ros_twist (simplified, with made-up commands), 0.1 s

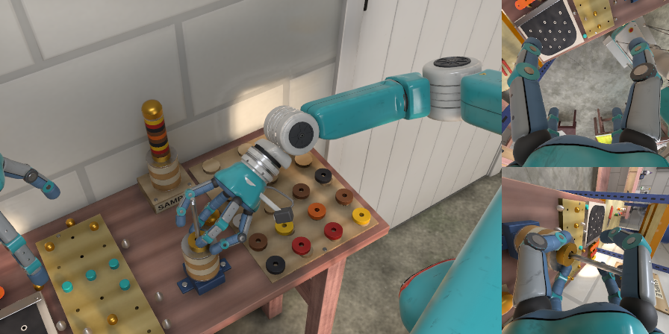R 480 6 122, 17 87 -46, 75 19 64, 53, tips 0 -33 123, 34 0 123, 0 34 123, -39 0 125. L 510 250 372, 0 0 -100, 0 -100 0, 126, tips 0 73 123, 73 0 123, 0 -73 123, -73 0 123. Camera 109 336 819, 42 -52 -74, -79 -61 -2

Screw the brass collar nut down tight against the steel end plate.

right_twist: {linear: {x: 0.056, y: 0.025, z: -0.001}, angular: {x: -0.14, y: -0.02, z: -0.01}}
right_gripper: {position: 0.054}
right_thumb: {thumb_x: 0.000, thumb_y: 0.000, thumb_z: 0.000}
right_index: {index_x: 0.000, index_y: 0.000, index_z: 0.000}
right_middle: {middle_x: 0.000, middle_y: 0.000, middle_z: 0.000}
right_ring: {ring_x: 0.012, ring_y: 0.000, ring_z: -0.010}
left_twist: {linear: {x: 0.000, y: 0.000, z: 0.000}, angular: {x: 0.00, y: 0.00, z: 0.00}}
left_gripper: {position: 0.126}
left_thumb: {thumb_x: 0.000, thumb_y: 0.000, thumb_z: 0.000}
left_index: {index_x: 0.000, index_y: 0.000, index_z: 0.000}
left_middle: {middle_x: 0.000, middle_y: 0.000, middle_z: 0.000}
left_ring: {ring_x: 0.000, ring_y: 0.000, ring_z: 0.000}
